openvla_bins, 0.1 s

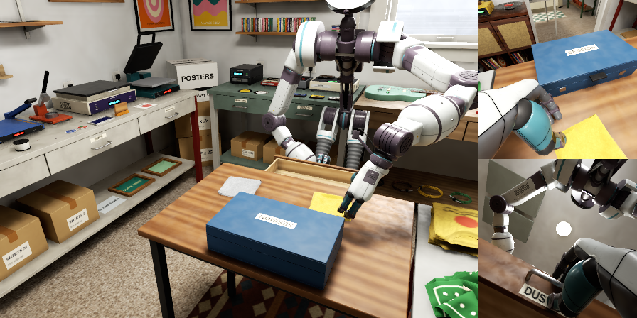R 413 45 1610, -36 20 -91, 8 -97 -24, 32, tips 22 29 153, 30 82 154, 6 81 155. L 346 147 1051, -18 62 76, 43 -65 63, 27, tips 21 -34 153, 30 -82 154, 5 -81 155. Base. Camera 1456, -2 -91 -42

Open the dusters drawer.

129 127 130 128 128 128 76 127 129 128 128 128 128 128 128 128 128 128 128 128 128 128 58 128 128 128 128 128 128 128 128 128 128 128 128
